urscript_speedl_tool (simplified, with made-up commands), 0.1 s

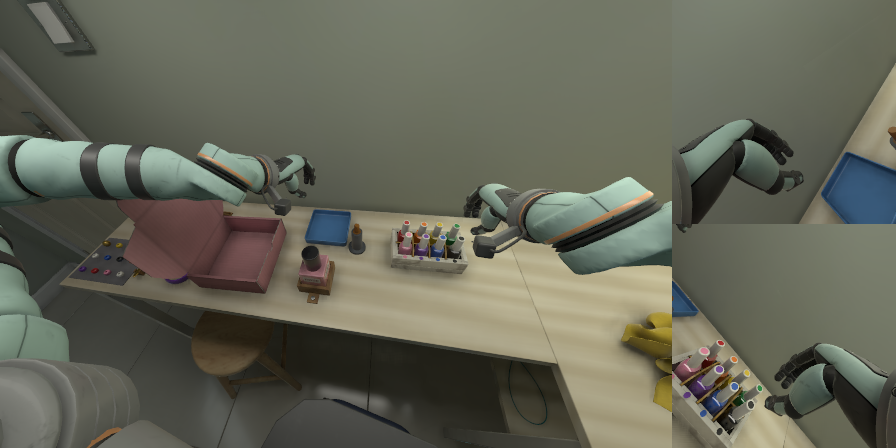R 224 319 270, 2 97 25, 6 -25 97, 20, tips 12 22 105, 18 56 106, 4 55 106. L -90 312 384, 16 94 30, -43 34 -83, 20, tips 13 -23 105, 18 -56 106, 3 -55 105. Base. Head 19 36. Camera 472, -6 75 66, 100 8 0

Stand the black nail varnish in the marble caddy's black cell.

right: speedl(in_tool([-0.025, 0.021, -0.172, -0.20, 0.11, -0.37]), a=5)
right: rq_move(188)
right: set_thumb([0.000, 0.000, 0.000])
right: set_index([0.000, 0.000, 0.000])
right: set_middle([0.000, 0.000, 0.000])
left: speedl(in_tool([0.000, 0.000, 0.000, 0.00, 0.00, 0.00]), a=5)
left: rq_move(191)
left: set_thumb([0.000, 0.000, 0.000])
left: set_index([0.000, 0.000, 0.000])
left: set_middle([0.000, 0.000, 0.000])
set_base([0.000, 0.000, 0.00])
set_head([0.00, 0.00])
